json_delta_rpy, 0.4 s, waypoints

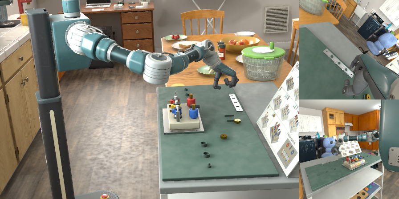R 652 -256 898, -1 1 -100, 98 -17 -1, 23, tips 16 19 109, 17 71 107, 6 43 74, -10 40 65, -21 39 59. Base. Camera -216 -1800 1548, 29 88 -36, 94 -33 -5

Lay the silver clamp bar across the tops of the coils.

{"arm": {"position": {"x": 65.8, "y": 23.0, "z": -67.3}, "rotation": {"roll": -0.3, "pitch": -0.4, "yaw": -10.1}, "grip": 0.23, "thumb": {"thumb_x": 0.8, "thumb_y": 1.4, "thumb_z": -2.2}, "index": {"index_x": -0.1, "index_y": 3.0, "index_z": 0.0}, "middle": {"middle_x": 0.0, "middle_y": 0.0, "middle_z": 1.1}, "ring": {"ring_x": 0.0, "ring_y": 0.0, "ring_z": 1.1}, "little": {"little_x": 0.0, "little_y": 0.0, "little_z": 1.0}}, "base": {"forward": -0.1, "left": 0.0, "turn_left": 0.0}}
